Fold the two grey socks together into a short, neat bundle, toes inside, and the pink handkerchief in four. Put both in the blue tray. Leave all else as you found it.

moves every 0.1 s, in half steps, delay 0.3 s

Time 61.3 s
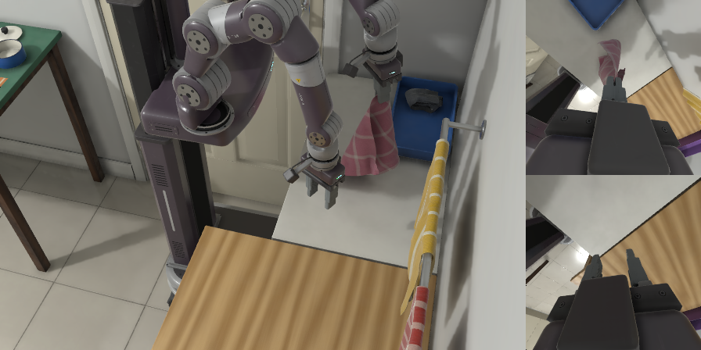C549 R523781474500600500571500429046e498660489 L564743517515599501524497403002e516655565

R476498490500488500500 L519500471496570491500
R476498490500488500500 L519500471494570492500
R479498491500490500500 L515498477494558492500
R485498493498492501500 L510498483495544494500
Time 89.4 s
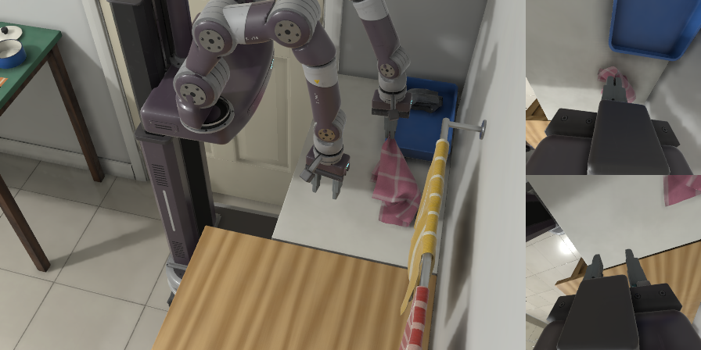C549 R531792491499600500591500459043e510668497 L574792541506600495595493471002e538677565

R534502527500486500500 L480518574505498506500
R529502523500488500500 L481516563505498504500
R522502516500490500500 L485512548505498504500
R510500510 L492504526
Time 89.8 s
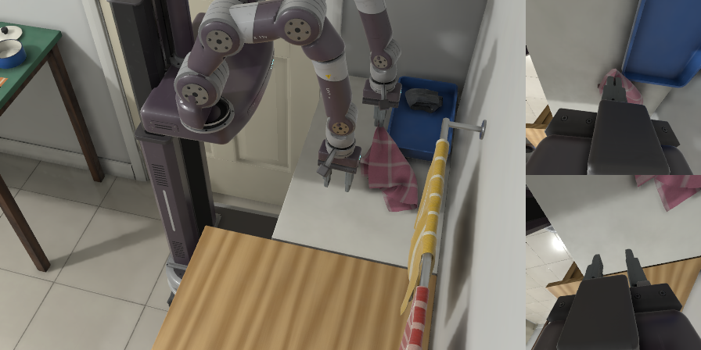C549 R538793496500600500595500468043e514670501 L570796555502600498596498472002e540676572

L496500508
hold
hold
hold
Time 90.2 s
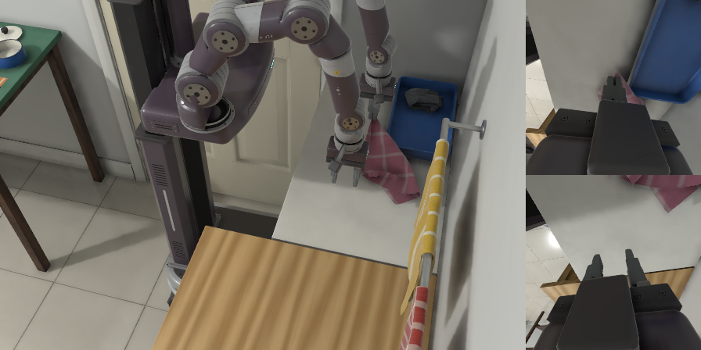C549 R541793499499600500596501473043e515671503 L568797561500600500596500473002e541676575

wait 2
R499500498
hold
R497498500
hold
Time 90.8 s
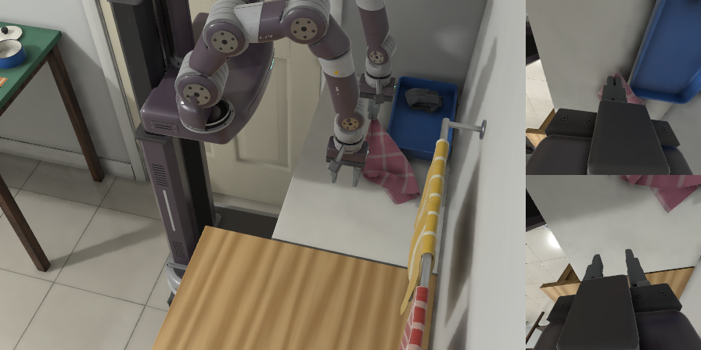C549 R541793499500600500596500473043e515671503 L568797561500600500596500473002e541676575

hold
R514500499500484500500 L500516507496500501500
R532504496500466500500 L502538513491500501500
R546508496500452500500 L506554518488500504500
R555508494499446498500 L507560520485500503500
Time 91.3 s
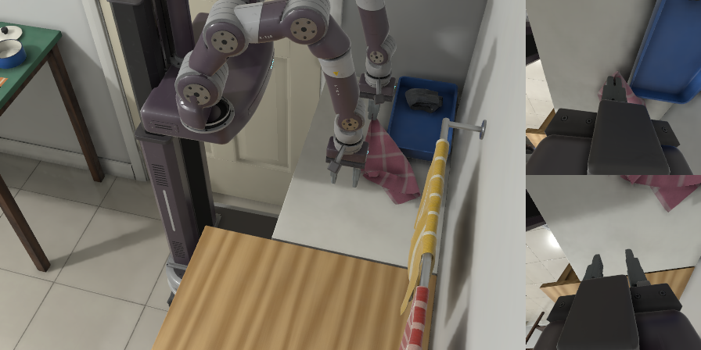C549 R541793498499600500597500474043e516672503 L568798561500600500596500473002e542677575

R550506494499450498500 L504556519485500503500
R536504496500460500500 L502542516490500503500
R523502498500472500500 L500520510
R519502499500480497500 L498502504497502500510
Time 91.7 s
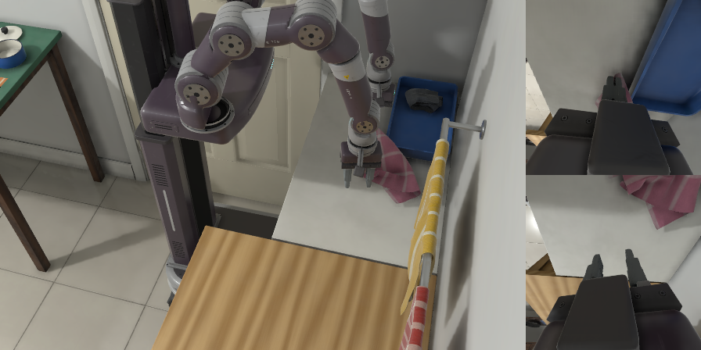C549 R552795497500600500599500511043e521677502 L569810565497600491596500473002e548689581

R520502498500478497500 L498494501
R526506498500472500500 L497488502502502499530
R540510501500458500500 L496458501506510498500
R548514502499444498500 L491432494510522497503
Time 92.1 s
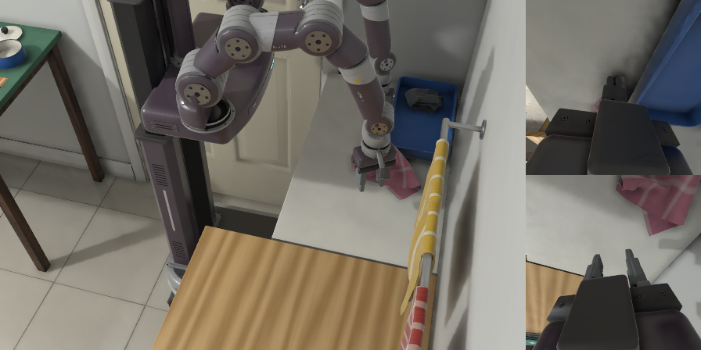C549 R559797497500600500594500534043e523679502 L569814567496599486596500472012e549691583

R547514503500446497500 L481436474512542496500
R541514505500456497500 L474454454511560495500
R532512504502468496500 L473474443508570494500
R524510505502476496500 L471488440506572495504
